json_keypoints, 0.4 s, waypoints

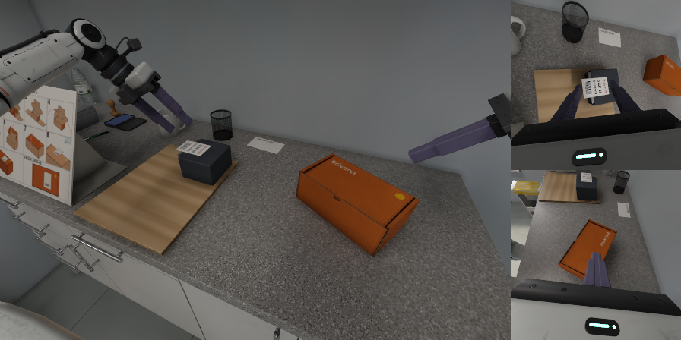R 612 -102 202, 9 67 -74, 99 -14 -1, 0. L 576 481 162, 39 -39 -83, 4 -90 44, 70. Base. Head 25 38. Camera 148 37 445, 71 33 -62, 42 -91 0
{"right": {"points": [601.0, -182.3, 290.7, 601.6, -101.0, 201.9, 621.4, -103.7, 201.8]}, "left": {"points": [529.3, 528.2, 261.7, 578.0, 441.0, 181.5, 574.7, 521.4, 142.1]}, "base": [0.0, 0.0, 0.000], "head": [0.437, 0.663]}

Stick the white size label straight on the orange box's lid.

{"right": {"points": [601.0, -182.4, 290.6, 601.7, -101.0, 201.9, 621.5, -103.8, 201.7]}, "left": {"points": [529.6, 522.3, 222.8, 578.3, 435.0, 142.6, 575.0, 515.4, 103.2]}, "base": [0.0, -0.1, 0.000]}
